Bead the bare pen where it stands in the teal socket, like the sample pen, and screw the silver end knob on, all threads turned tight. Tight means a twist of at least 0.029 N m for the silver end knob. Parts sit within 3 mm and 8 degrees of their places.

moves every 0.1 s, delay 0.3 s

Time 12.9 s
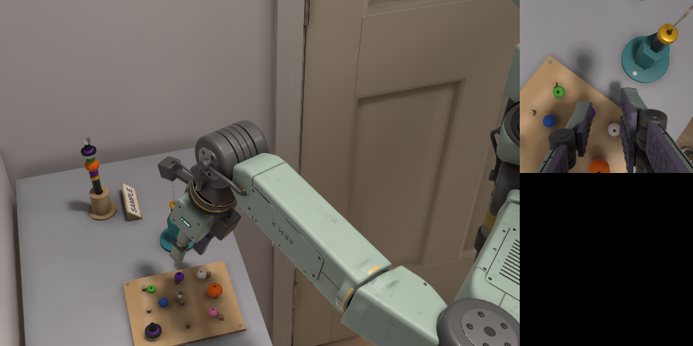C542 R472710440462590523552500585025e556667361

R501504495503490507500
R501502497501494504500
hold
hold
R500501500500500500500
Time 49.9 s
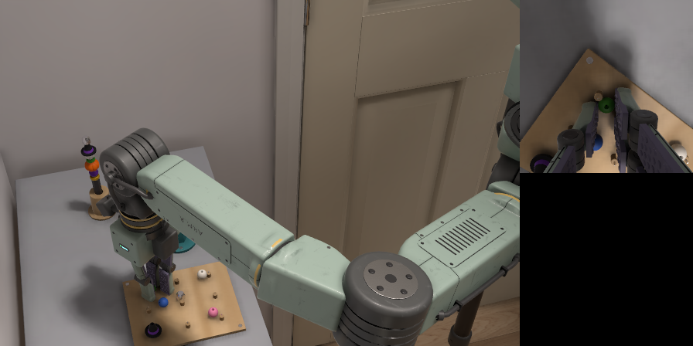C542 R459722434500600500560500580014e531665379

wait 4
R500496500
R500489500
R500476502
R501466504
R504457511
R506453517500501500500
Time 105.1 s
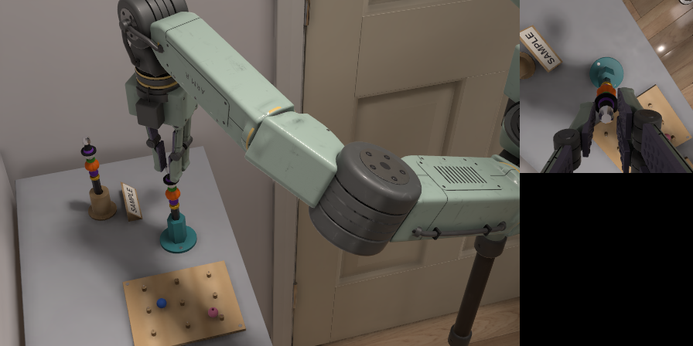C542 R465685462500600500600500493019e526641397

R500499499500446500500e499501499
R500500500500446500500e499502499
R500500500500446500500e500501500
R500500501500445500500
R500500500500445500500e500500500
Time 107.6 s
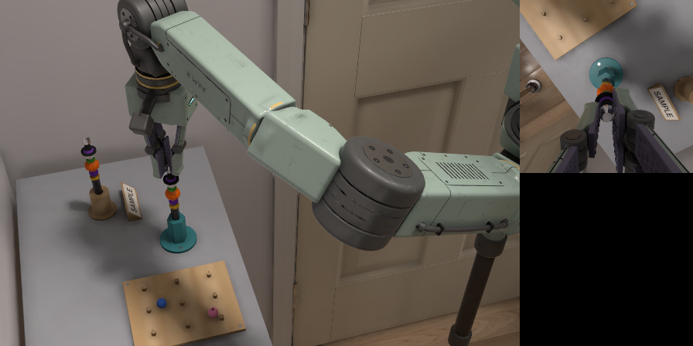C542 R465685462500600500404500529011e527640397

R500500500500553500500
R500500500500554500500
R500500500500555500500
R500500500500555500500
R500500500500553500500
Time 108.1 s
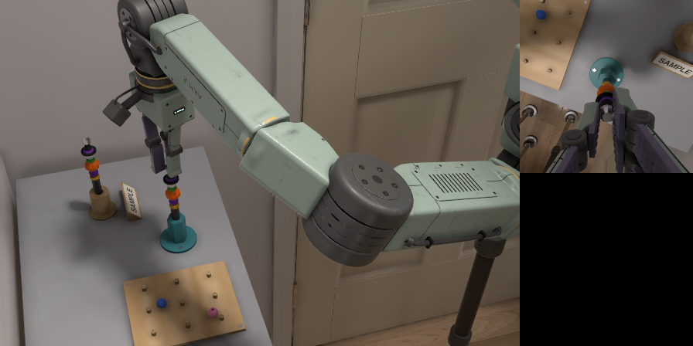C542 R465685462500600500464500593011e524646396

R500500500500554500500
R500500500500555500500e500501500
R500500500500554500500
R500500500500554500500e499503500
R500500500500555500500e501497500
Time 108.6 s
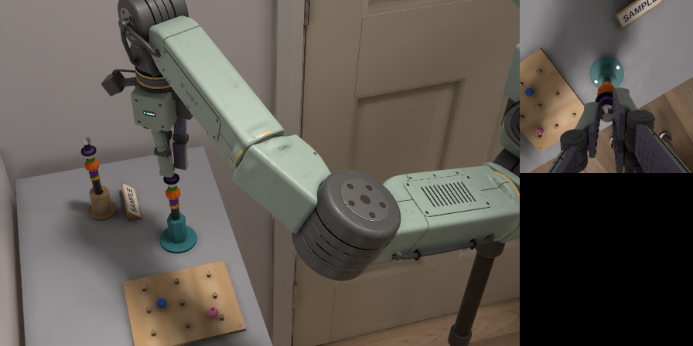C542 R465685462500600500549500587011e522651397

R500500500500555500500
R500500500500555500500e499502500
R500500500500554500500e501497500
R500500500500554500500
R500500500500554500500
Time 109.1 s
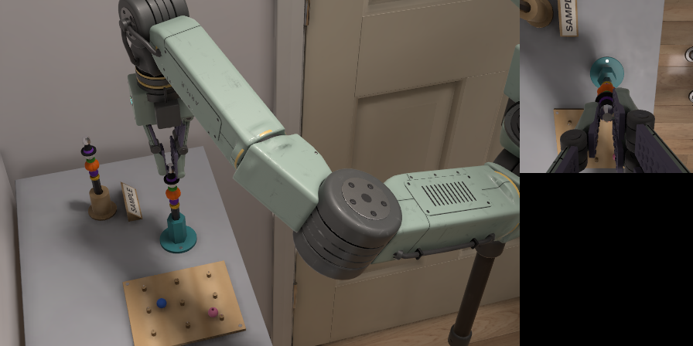C542 R465685462500600500600500498011e521651396

R500500500500555500500e500499500
R500500500499555500500
R500500500499555500500e500501500
R500500500500555500500e502496500
R500500499500555500500
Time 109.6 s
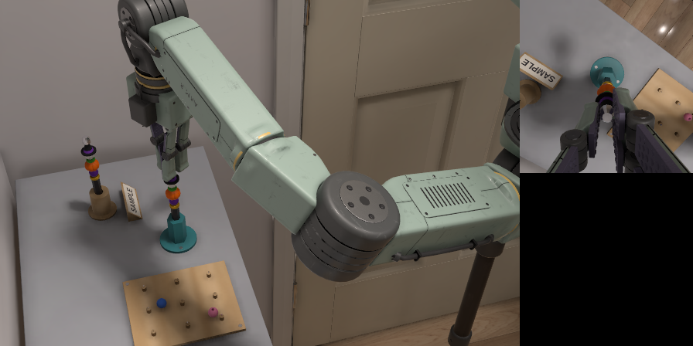C542 R465685462500600500562500422011e522651396

R500500499500554500500
R500500500499555500500
R500500500499554500500
R500500500500541500500
R500500500500520500500
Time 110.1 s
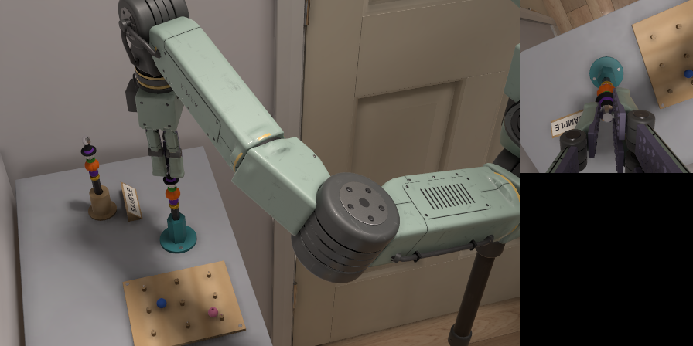C542 R465685462500600500469500405011e521653397

hold
hold
R500500500500499500513
hold
R500500500500500500500
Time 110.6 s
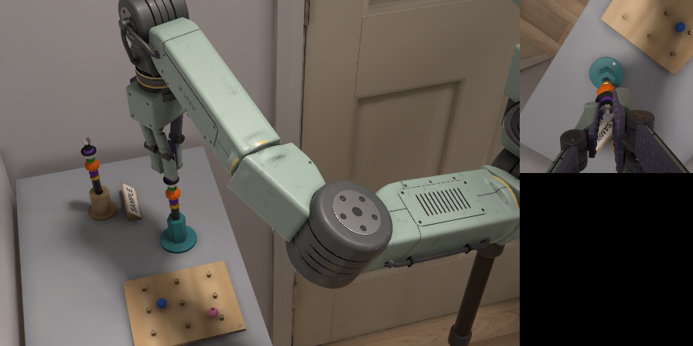C542 R465685462500600500437500422011e520655397

hold
hold
hold
R500499500
R500494500
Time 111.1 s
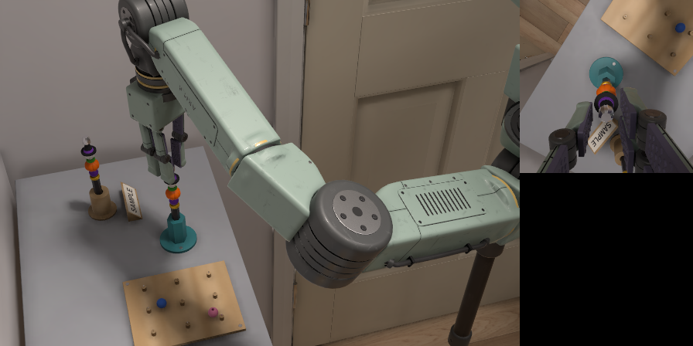C542 R465685462500600500437500422024e520655397

R500486500
R503473499
R508464499500500500516
R515462498
R520466497
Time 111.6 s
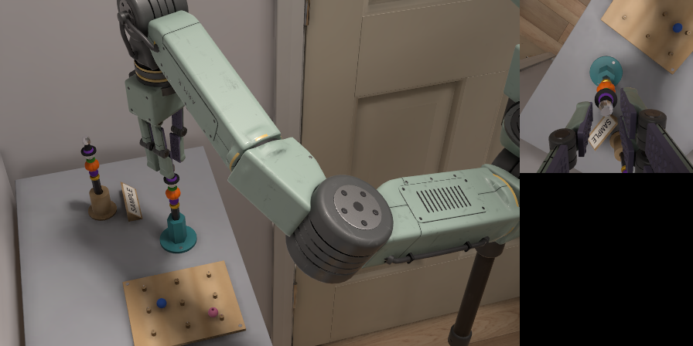C542 R466677461500600500437500422024e520652398

R518476497
R512486498
R505495499
hold
R500500500
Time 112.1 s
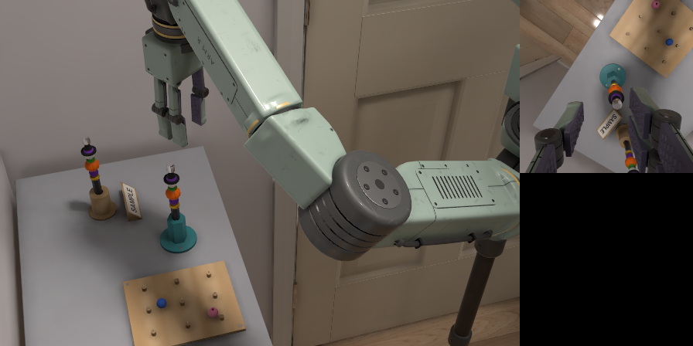C542 R473665460500600500437500422040e524644398

hold
hold
hold
hold
hold
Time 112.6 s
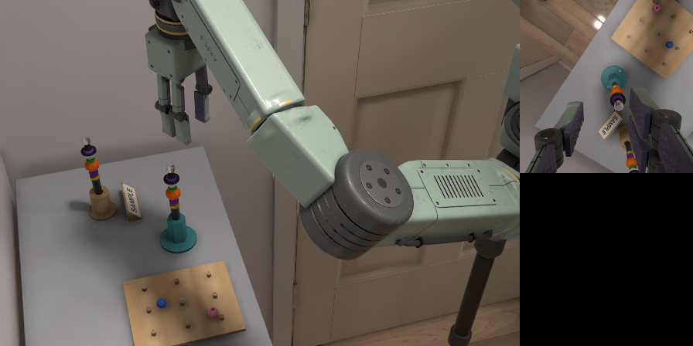C542 R474664460500600500437500422040e524644398

hold
hold
hold
hold
hold
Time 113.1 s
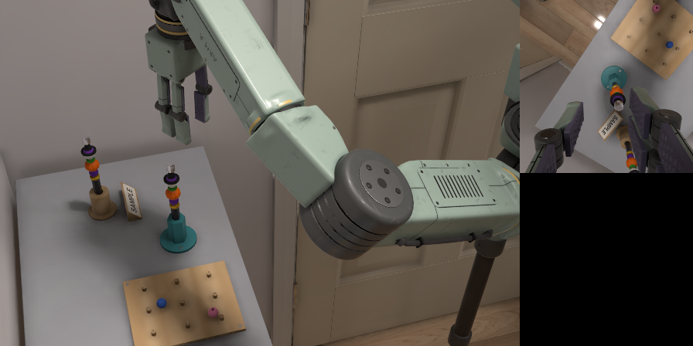C542 R474664460500600500437500422040e524644398

done
